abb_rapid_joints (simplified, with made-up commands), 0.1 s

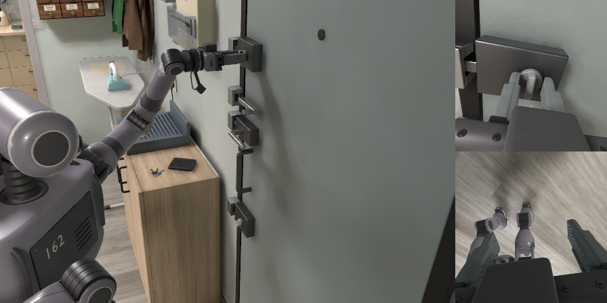R joints 121 55 -100 113 -67 98 -122, 376 -251 1097, 0 0 -100, 0 -100 0, 94. L joints 146 88 -91 104 45 -74 34, 395 609 1420, 81 58 -1, 58 -81 -1, 31. Torso joints 385. Camera 676 -626 1752, -22 86 -46, 97 25 1
T_ROB_R: MoveAbsJ [121.3,55.1,-99.8,113.5,-67.3,97.6,-121.6], v10, fine, tool0;
T_ROB_R: g_MoveTo 94.0;
T_ROB_L: MoveAbsJ [146.4,88.2,-90.8,104.3,44.7,-74.2,33.8], v10, fine, tool0;
T_ROB_L: g_MoveTo 30.7;
Set_torso [385.3];

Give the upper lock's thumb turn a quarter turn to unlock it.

T_ROB_R: MoveAbsJ [121.3,54.9,-99.8,113.3,-67.3,97.6,-121.6], v10, fine, tool0;
T_ROB_L: MoveAbsJ [145.9,88.1,-91.0,103.7,44.4,-73.4,34.1], v30, fine, tool0;
